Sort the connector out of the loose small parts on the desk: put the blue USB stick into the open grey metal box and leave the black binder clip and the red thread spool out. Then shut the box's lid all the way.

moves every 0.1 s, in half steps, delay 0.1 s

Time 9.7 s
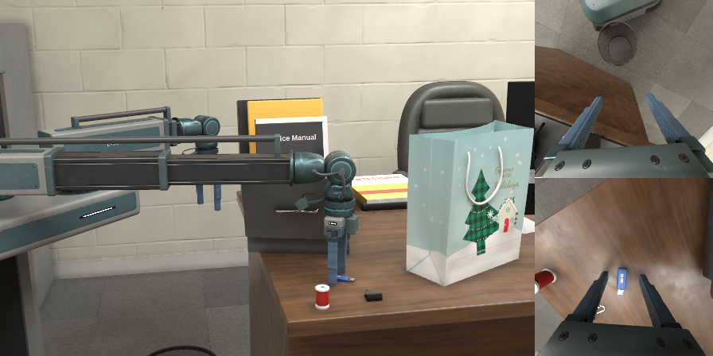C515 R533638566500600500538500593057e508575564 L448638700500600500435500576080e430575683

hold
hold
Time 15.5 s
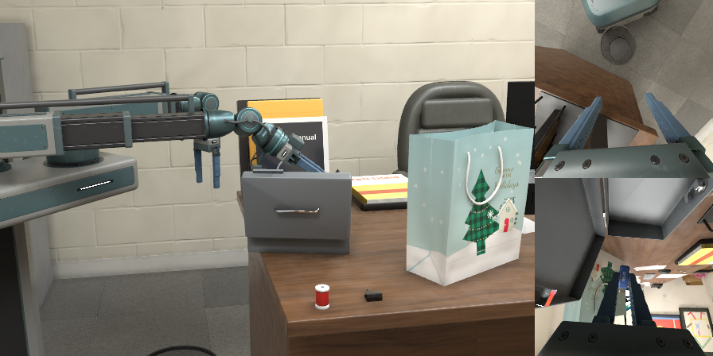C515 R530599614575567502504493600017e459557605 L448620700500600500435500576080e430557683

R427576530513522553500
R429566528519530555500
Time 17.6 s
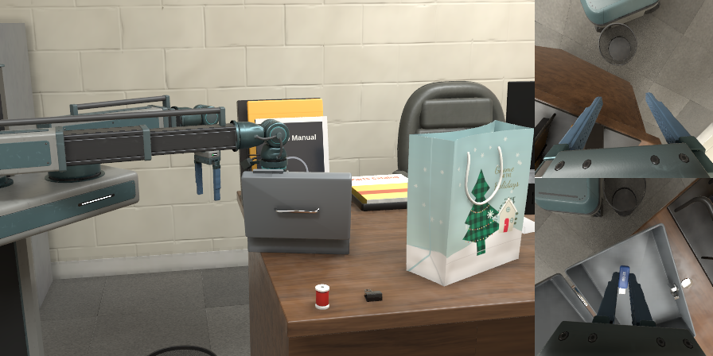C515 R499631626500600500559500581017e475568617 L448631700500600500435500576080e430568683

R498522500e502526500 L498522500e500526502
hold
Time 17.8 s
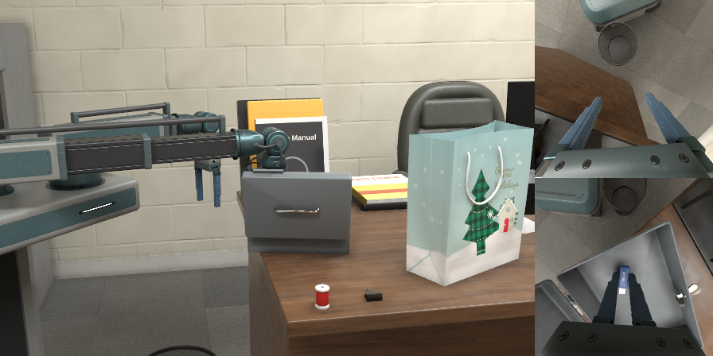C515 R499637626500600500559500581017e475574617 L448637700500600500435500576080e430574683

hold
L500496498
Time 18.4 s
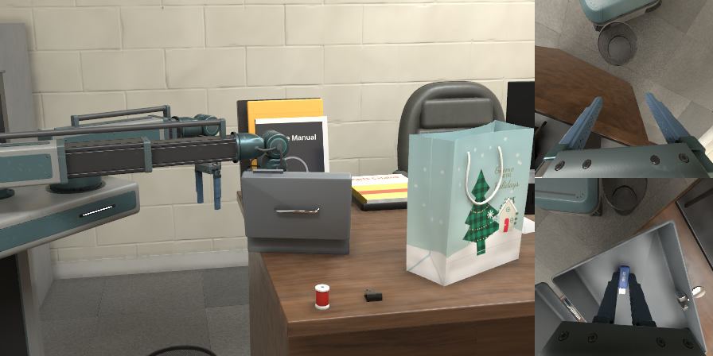C515 R499637626500600500559500581017e475574617 L448637700500600500435500576080e430574683

R498496500
hold
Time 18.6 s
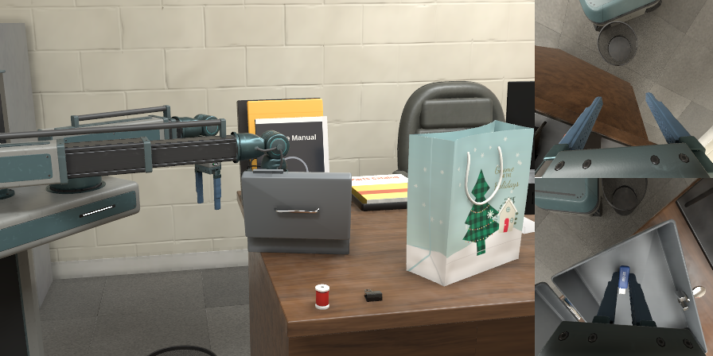C515 R499637626500600500559500581028e475574617 L448637700500600500435500576080e430574683

hold
hold
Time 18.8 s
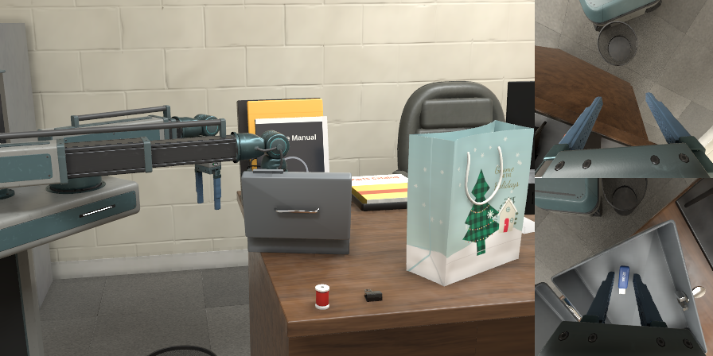C515 R499637626500600500559500581034e475574617 L448637700500600500435500576080e430574683

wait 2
R498496498498496492500
R498494498491492482500
R494488494484486467500
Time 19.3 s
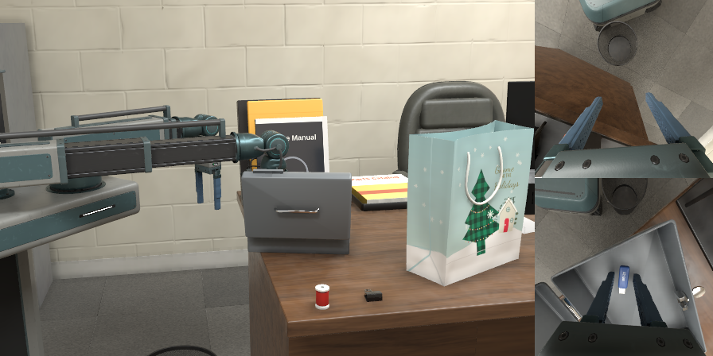C515 R499637626504600498557499582034e471574618 L448637700500600500435500576080e430574683

R491476490478482455500
R483460483475486447500
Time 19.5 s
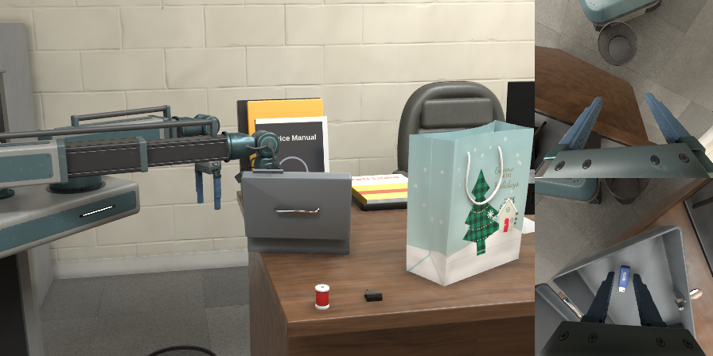C515 R499636626514599494553498584034e467574619 L448637700500600500435500576080e430574683

R477446481477492443515
R465434476485502441500
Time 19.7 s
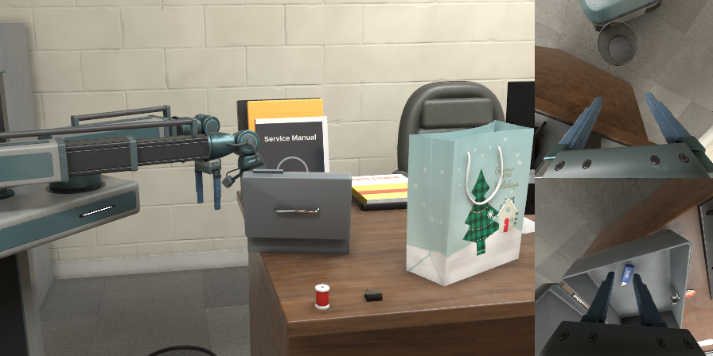C515 R497631624539591484547495588034e446574622 L448637700500600500435500576080e430574683

R454430472497512444536
R444432461511522447500
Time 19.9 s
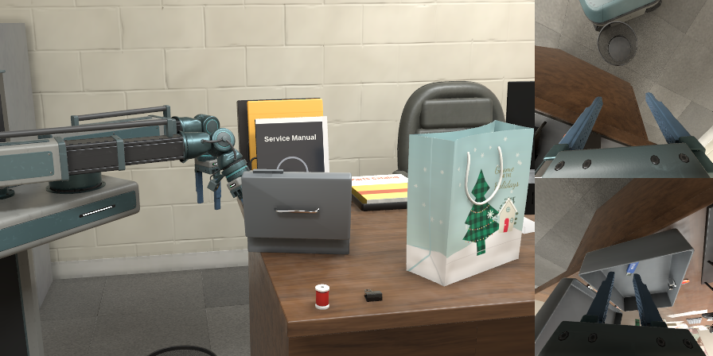C515 R493624621557580480547488587034e431574620 L448637700500600500435500576080e430574683

R441436447519526451540
R458434424512514457532
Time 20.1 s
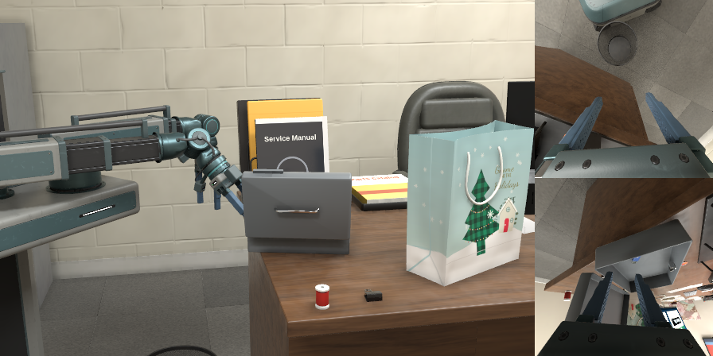C515 R488619618567571479550478584048e424574618 L448637700500600500435500576080e430574683

R483432413498498462500
R518424417480482465500
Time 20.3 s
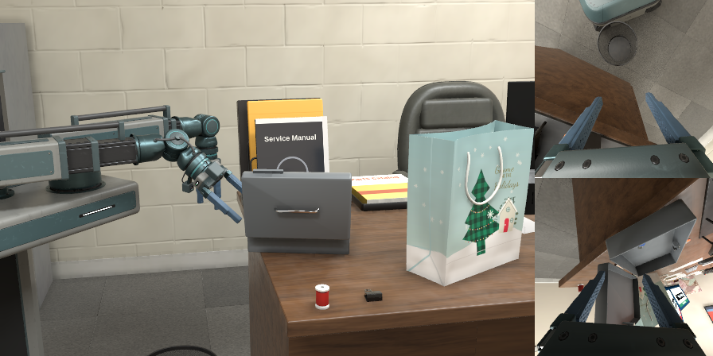C515 R483610608579558478548464580080e409574607 L448637700500600500435500576080e430574683

R546418429464470466500
R561418449458464468500
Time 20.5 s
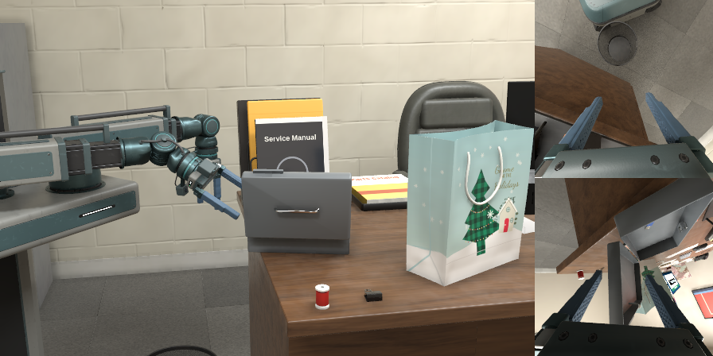C515 R486602599587545481536466587080e408574598 L448637700500600500435500576080e430574683

R560426465460466470500
R547442476471476478500
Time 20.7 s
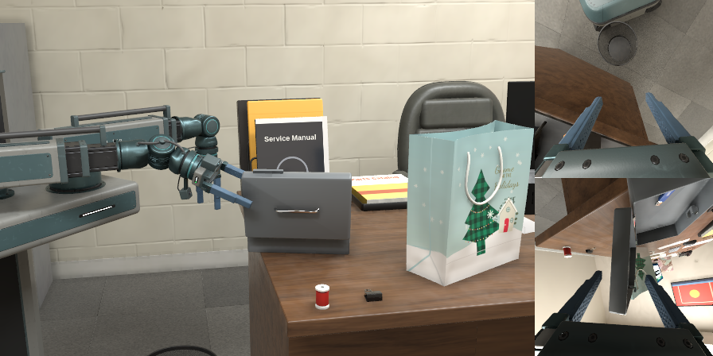C515 R493594594594532487521477595080e411574592 L448637700500600500435500576080e430574683

R529462484481486485500
R514478493490494493500
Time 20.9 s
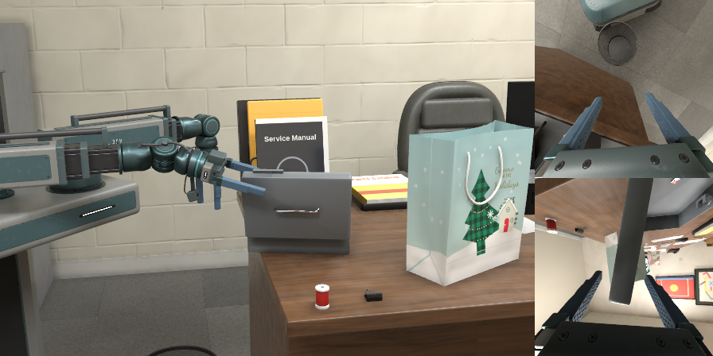C515 R497589592597524492512485598080e413574589 L448637700500600500435500576080e430574683

R502490498496498496500
hold
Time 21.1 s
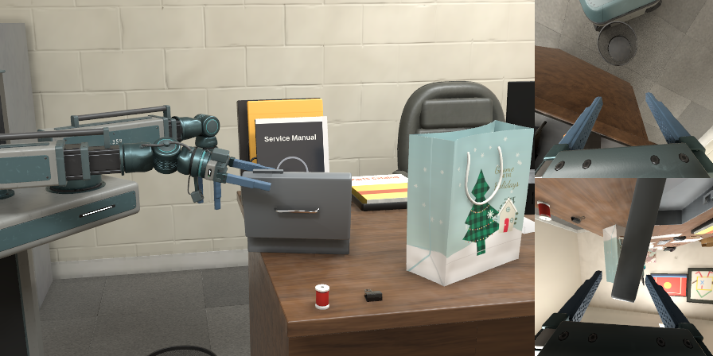C515 R498587592597521493509488599080e413574589 L448637700500600500435500576080e430574683

hold
hold
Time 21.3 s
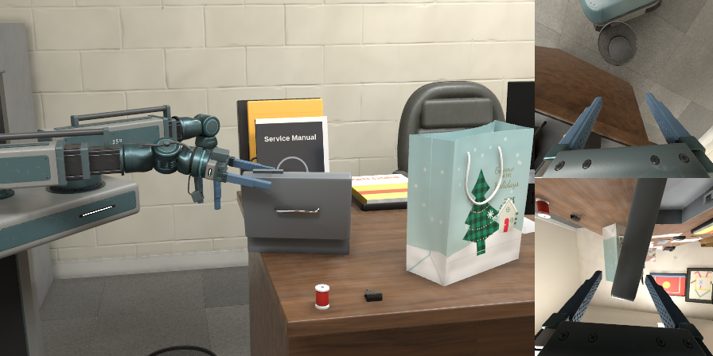C515 R498587592598521493509488599080e413574588 L448637700500600500435500576080e430574683

hold
hold
R498498496
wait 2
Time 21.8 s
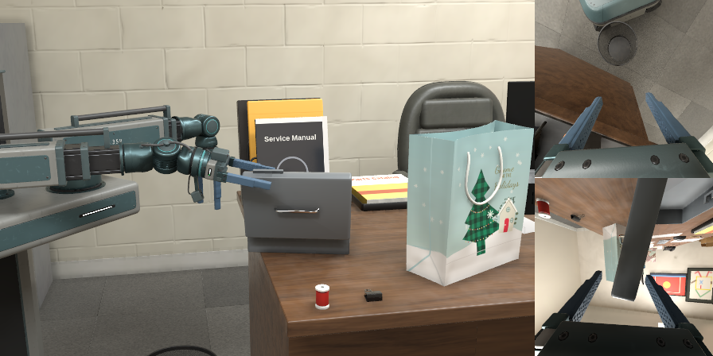C515 R498587592598521493509488599080e413574588 L448637700500600500435500576080e430574683

hold
R499494510498500498500
R501492524492500498500
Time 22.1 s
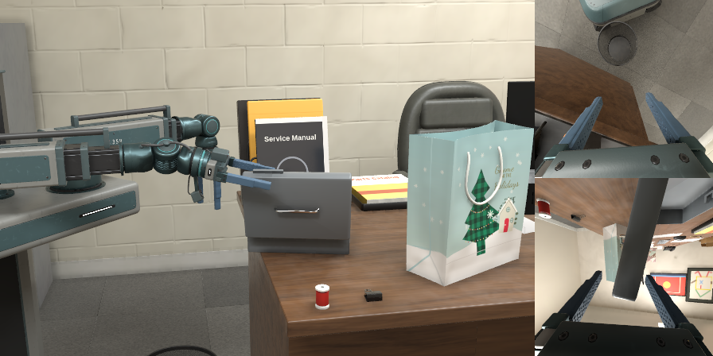C515 R498587592598521493509488599080e413574589 L448637700500600500435500576080e430574683

R504494542486500499500
R505496558482500501500
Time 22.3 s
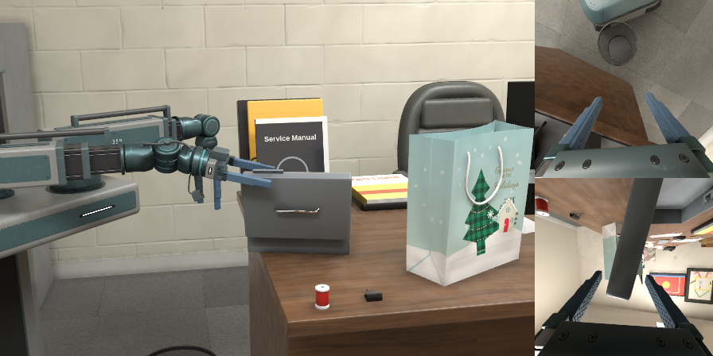C515 R499586595598520492509492599080e414574593 L448637700500600500435500576080e430574683

R506502572476500505500
R508510582472500509500
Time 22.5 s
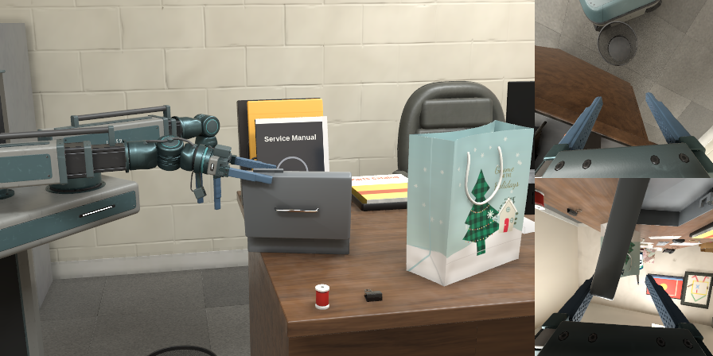C515 R499586602598520491509500600080e415574600 L448636700500600500435500576080e430574683

R509518586473500513500
R508528584475502519500
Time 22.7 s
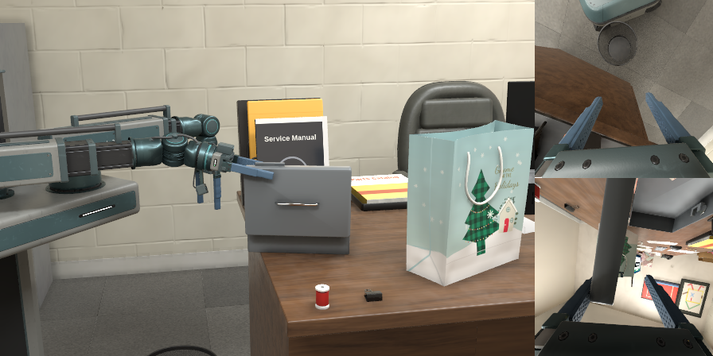C515 R500588612597523488509512599080e418574610 L448637700500600500435500576080e430574683

R508540580471504526500
R508548574468504532500
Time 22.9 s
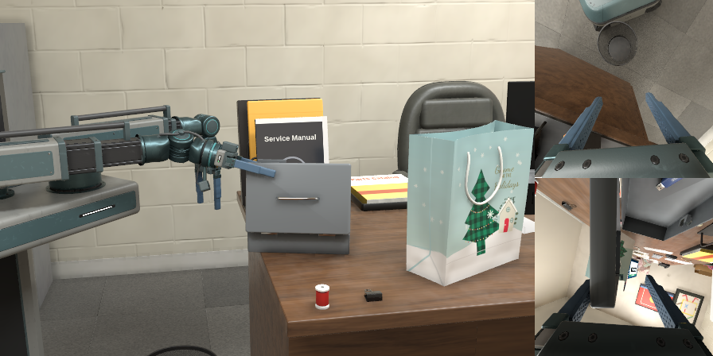C515 R501592621595529484509522597080e421574620 L448637700500600500435500576080e430574683

R507550564460504536500
R507550550456504540500
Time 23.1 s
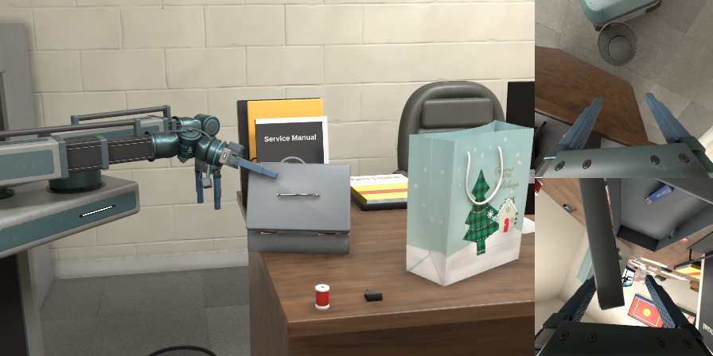C515 R502597629590537478507536593080e426574631 L448637700500600500435500576080e430574683

R508552540456504546500
R508552534460502548500
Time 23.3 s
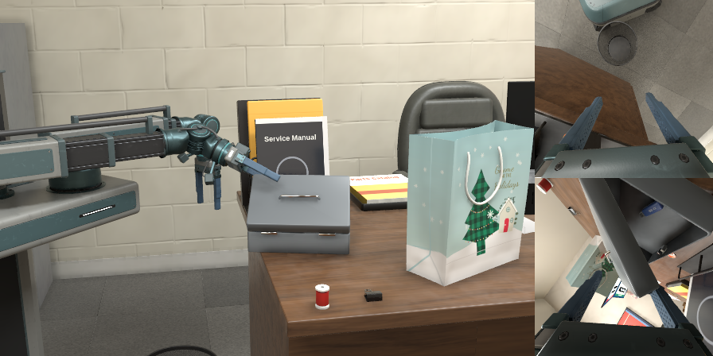C515 R503602633585544472504549587080e429574636 L448637700500600500435500576080e430574683

R507550528472502548500
R507546522482504543500
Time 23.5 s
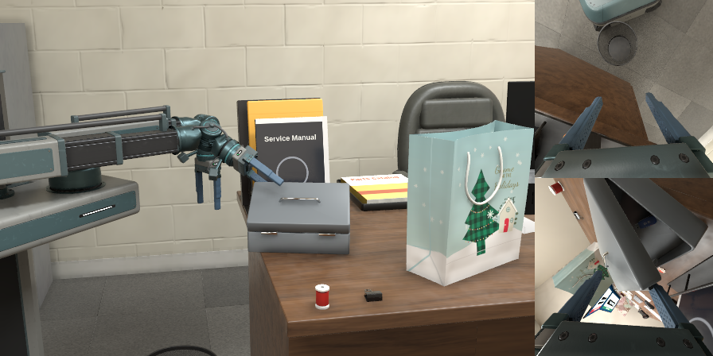C515 R504609638574556462492564577080e440574648 L448637700500600500435500576080e430574683

R507534516492504532500
R505520514497504520500
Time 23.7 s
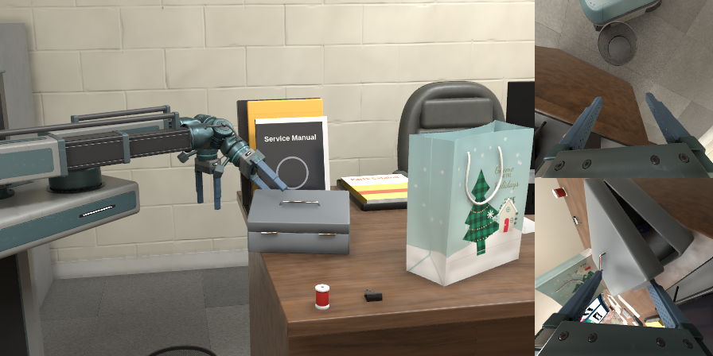C515 R505614640564564457483566573080e446574652 L448637700500600500435500576080e430574683

R500510508501504510500
R498504506502502506500
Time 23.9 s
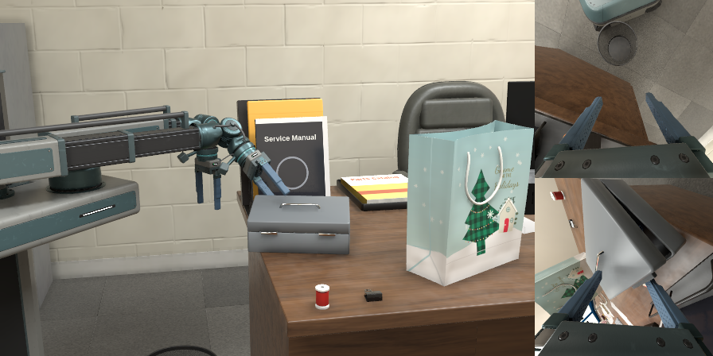C515 R506616642559567455480566573080e449574654 L448637700500600500435500576080e430574683

R498502502
R500500502502500502500
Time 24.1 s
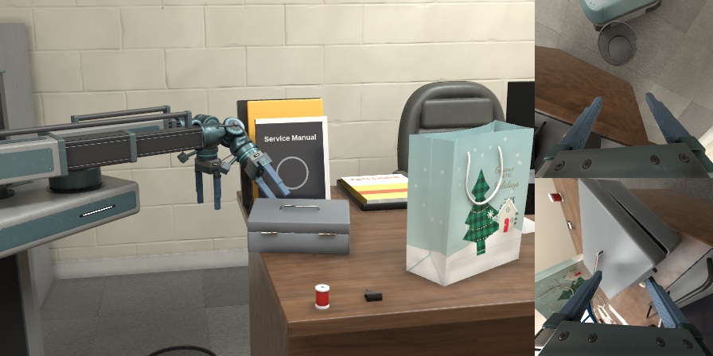C515 R506617642558568456480565573080e449574654 L448637700500600500435500576080e430574683

R500500500502502502500
R498502498502502502500
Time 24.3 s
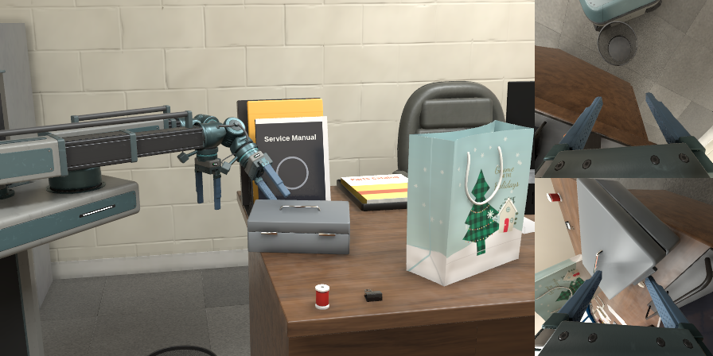C515 R506617643557569456479564574080e450574654 L448637700500600500435500576080e430574683

R498502498504502502500
R498502496502502502500
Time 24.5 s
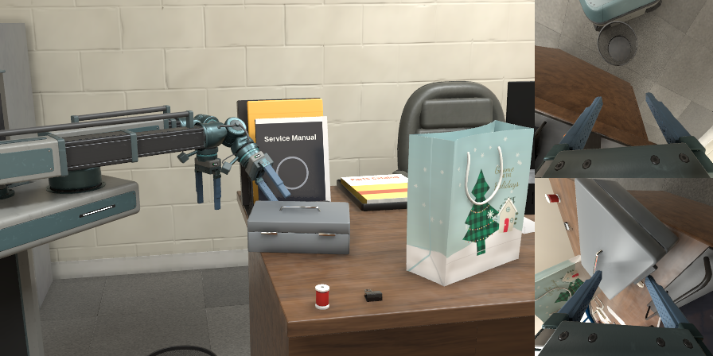C515 R506618643557570456479564574080e450574654 L448637700500600500435500576080e430574683

R500502496502502502500
R500502498502502502500
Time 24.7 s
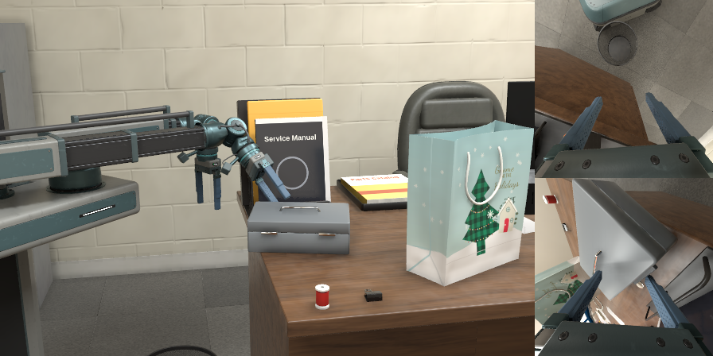C515 R506618643556571456480563575080e450574654 L448637700500600500435500576080e430574683

R498502498502500502500
R498500498502500502500
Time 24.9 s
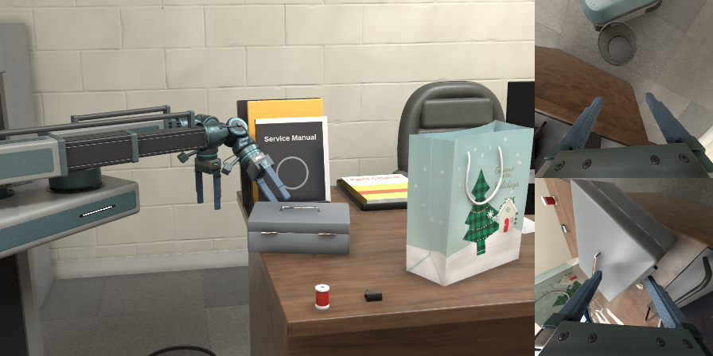C515 R506619642555572457480562576080e451574654 L448637700500600500435500576080e430574683

R500500498
R500500500502502502500
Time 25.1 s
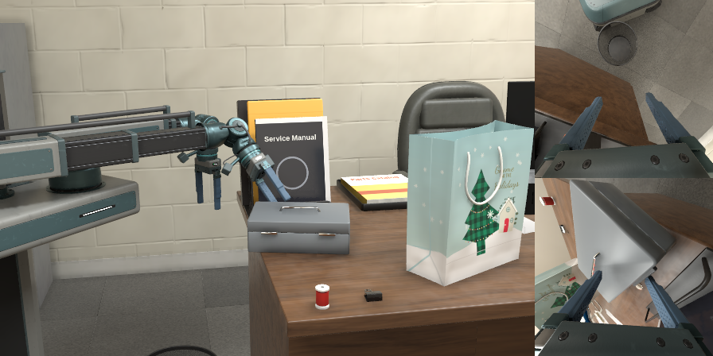C515 R506619642554572457479561577080e451574653 L448637700500600500435500576080e430574683

R498500502
hold
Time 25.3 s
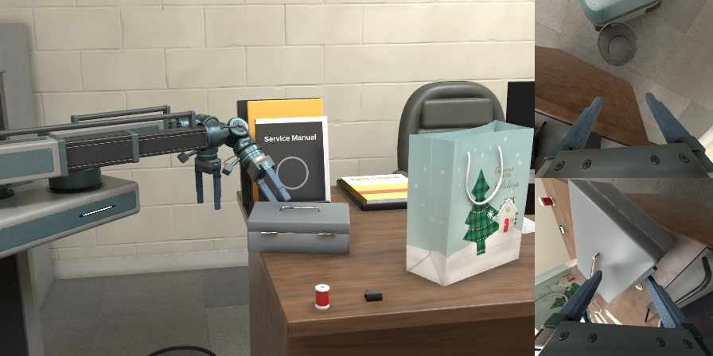C515 R506620642553573457479560577080e452574654 L448637700500600500435500576080e430574683

hold
hold
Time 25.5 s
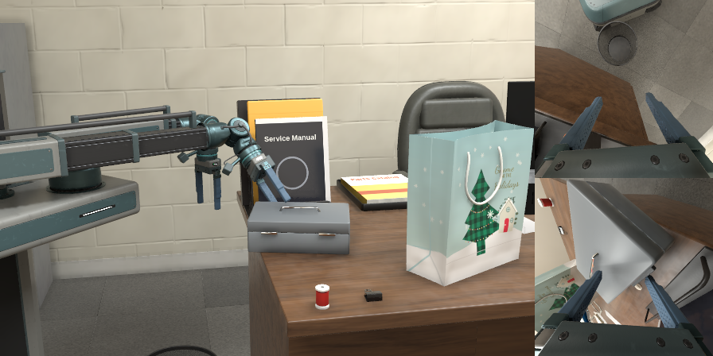C515 R506620642553573457479560577080e452574654 L448637700500600500435500576080e430574683

hold
R500498506
R503498512502498500500
R511492519508490492500
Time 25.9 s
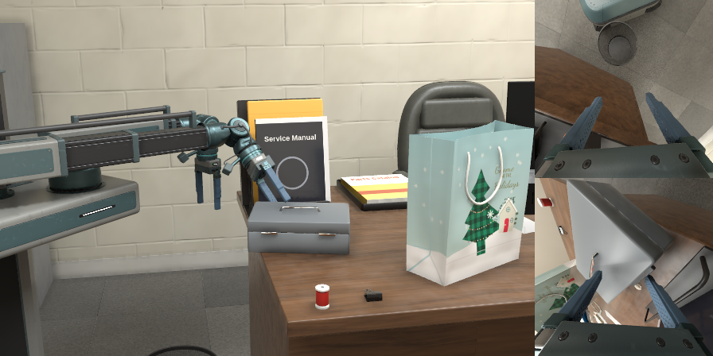C515 R506620644553573458479560577080e452574655 L448637700500600500435500576080e430574683

R517484525513480481500
R516472529519472473500
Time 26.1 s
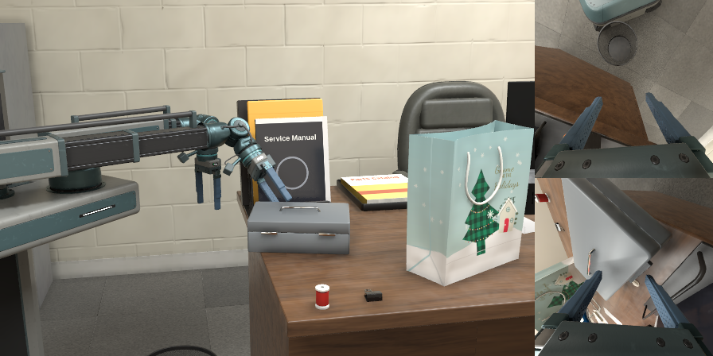C515 R508619646559572463478558578080e450574653 L448637700500600500435500576080e430574683

R512460531522466467500
R502450530524464465500
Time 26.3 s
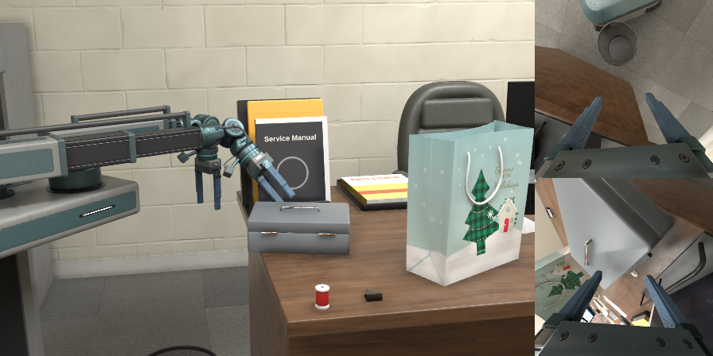C515 R509617649567569472476556579080e447574651 L448637700500600500435500576080e430574683

R493444528522464465500
R489452523517474473500
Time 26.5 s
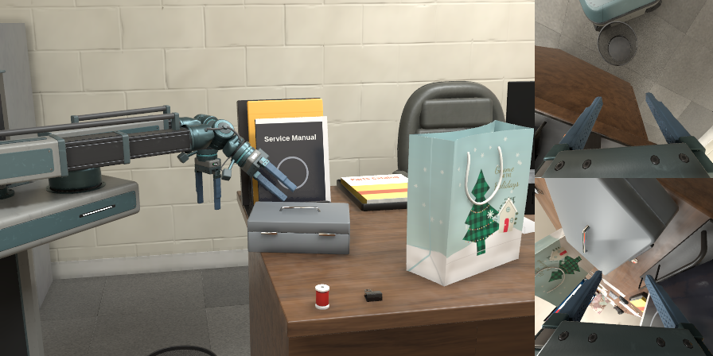C515 R509611653580559491471551581080e437574641 L448637700500600500435500576080e430574683

R491466515511484483500
R494480506506492492500
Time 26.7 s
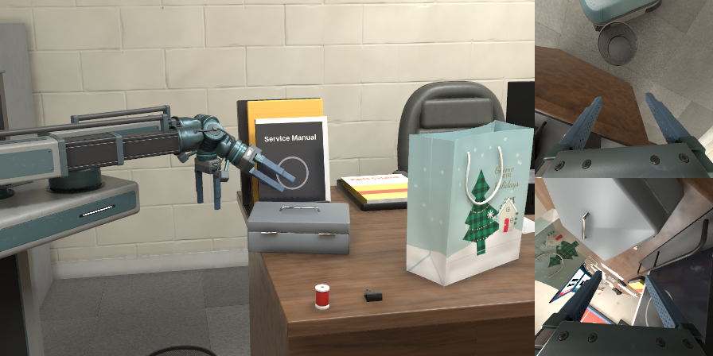C515 R508607655585553500469550581080e435574640 L448637700500600500435500576080e430574683

hold
hold
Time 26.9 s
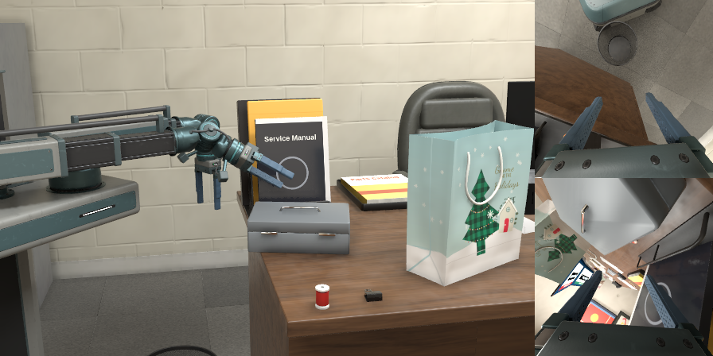C515 R508605656587550504468549581080e433574638 L448637700500600500435500576080e430574683

hold
hold
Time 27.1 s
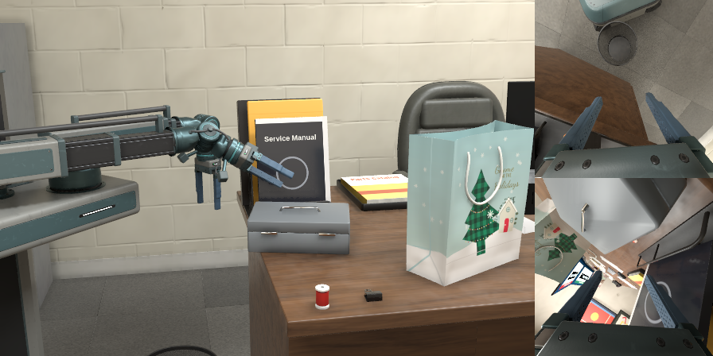C515 R508605656587550504468549581080e433574638 L448637700500600500435500576080e430574683

hold
hold
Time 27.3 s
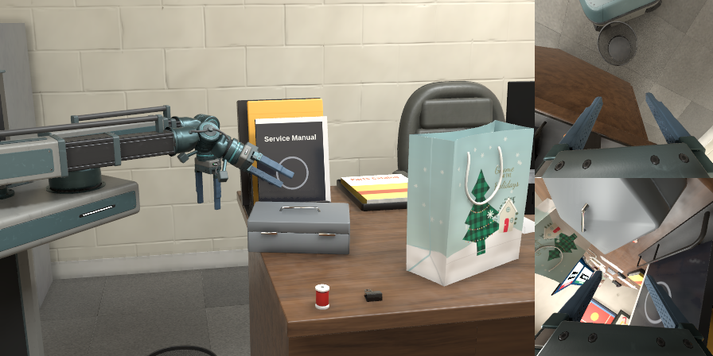C515 R508605656587550504468549581080e433574638 L448637700500600500435500576080e430574683

hold
hold
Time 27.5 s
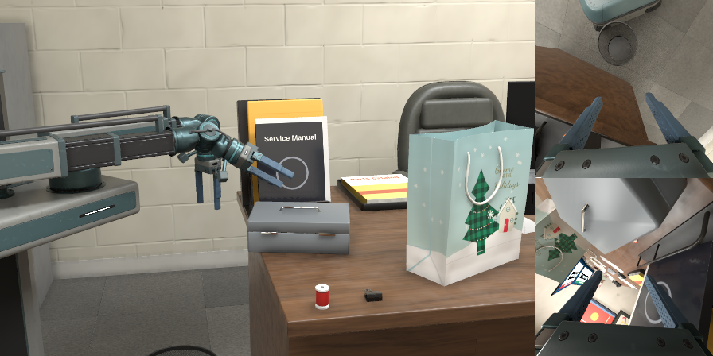C515 R508605656587550504468549581080e433574638 L448637700500600500435500576080e430574683

hold
hold
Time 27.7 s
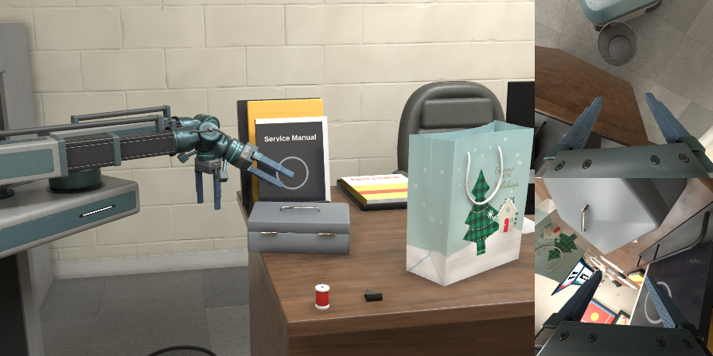C515 R508605656587550504468549581080e433574638 L448637700500600500435500576080e430574683

done
